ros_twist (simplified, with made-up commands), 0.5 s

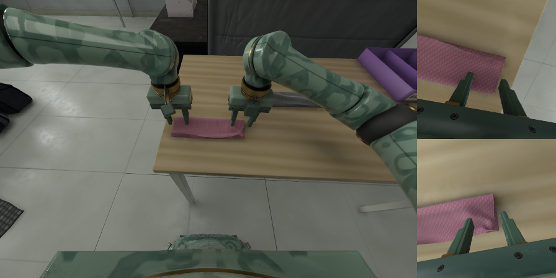R 516 -108 41, 0 5 -100, -5 -100 -5, 46. L 526 99 40, 0 -3 -100, 4 100 -3, 46. Base. Head 0 57. Camera 220 0 400, 54 0 -84, 0 -100 0

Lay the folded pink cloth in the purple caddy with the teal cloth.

right_twist: {linear: {x: -0.003, y: 0.002, z: -0.041}, angular: {x: 0.00, y: 0.00, z: 0.00}}
right_gripper: {position: 0.046}
left_twist: {linear: {x: -0.003, y: 0.010, z: -0.042}, angular: {x: 0.00, y: 0.00, z: 0.01}}
left_gripper: {position: 0.046}
cmd_vel: {linear: {x: 0.000, y: 0.000}, angular: {z: 0.000}}
head: {pan: 0.00, tilt: 0.00}
